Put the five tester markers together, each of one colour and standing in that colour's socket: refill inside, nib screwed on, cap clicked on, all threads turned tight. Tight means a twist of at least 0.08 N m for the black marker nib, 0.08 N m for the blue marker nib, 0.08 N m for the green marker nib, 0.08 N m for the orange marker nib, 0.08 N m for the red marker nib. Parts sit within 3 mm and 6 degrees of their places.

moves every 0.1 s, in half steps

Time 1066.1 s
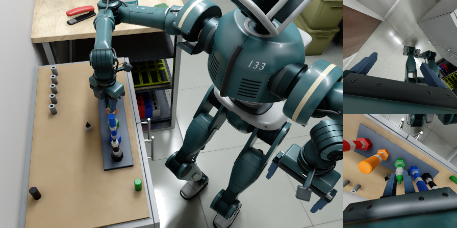C550 R452702424500600500582500443018e449655499 L576668332500600499429500570110e651618339

R500502500500500500500
hold
hold
R500502500500548500500
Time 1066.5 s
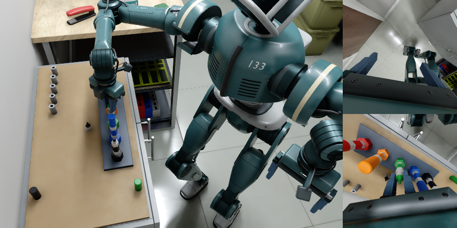C550 R452702424499600500582500443018e449655499 L576668332500600499429500570110e651618339

R502502501500596500500
R502502501500612500500
R502502501500616500500
R500502500501616498500
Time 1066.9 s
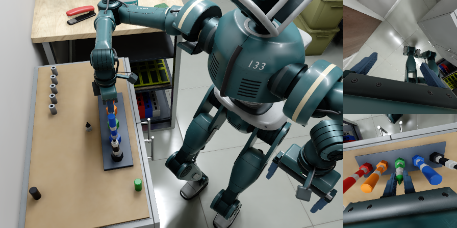C550 R452702424499600500518500402018e449655499 L576668332500600499429500570110e651618339

R502502501501614498500
R502502501500616500500e500496500
R502502501500616500500
R502502501498614499500
